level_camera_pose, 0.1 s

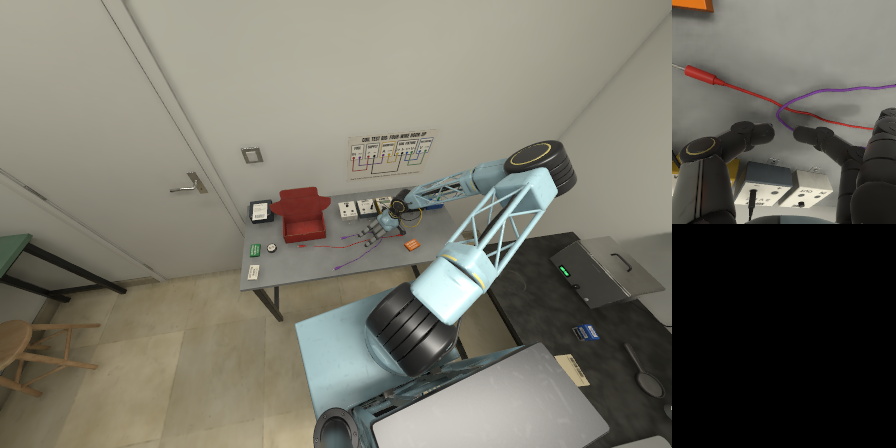R 242 991 682, -18 98 9, -84 -10 -53, 22, tips 0 -24 158, 30 123 159, 0 21 160, -30 123 159. Camera 1025, 0 80 60, 100 0 0
R561748420482598509416490447022t500500500i500500500m500500500r500500500

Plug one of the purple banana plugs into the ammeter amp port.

R555745420478597509424489436022i500502498m500501500r500503497
